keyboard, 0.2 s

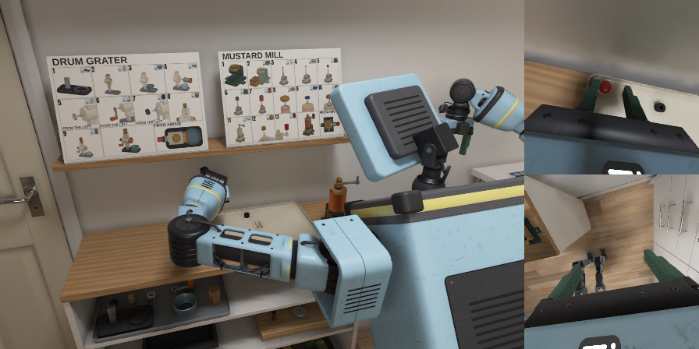R 627 399 1078, 0 100 0, 97 0 26, 110. L -192 604 1097, -18 74 65, 97 1 25, 42. Base. Camera 674, 0 40 92, 100 1 0

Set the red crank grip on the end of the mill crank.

L> a10 f5 w3 k3 l1
